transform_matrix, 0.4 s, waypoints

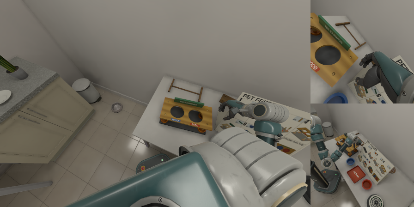R 209 -479 180, -7 7 -99, 92 -37 -10, 40, tips 15 20 124, 24 74 125, 6 74 125, -10 41 66, -22 39 59. Base. Camera 112 -29 725, 47 -17 -86, -35 -94 0
matrix: 0.379 0.922 -0.075 0.209 0.925 -0.374 0.071 -0.479 0.037 -0.096 -0.995 0.180; gripper: 0.040; thumb: 0.015 0.020 0.124; index: 0.024 0.074 0.125; middle: 0.006 0.074 0.125; ring: -0.010 0.041 0.066; little: -0.022 0.039 0.059
base: 0.000 0.000 0.000

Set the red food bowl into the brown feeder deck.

matrix: 0.182 0.960 -0.213 0.082 0.983 -0.173 0.060 -0.561 0.020 -0.220 -0.975 0.151; thumb: 0.015 0.019 0.125; index: 0.024 0.075 0.125; middle: 0.007 0.074 0.125; little: -0.021 0.039 0.059
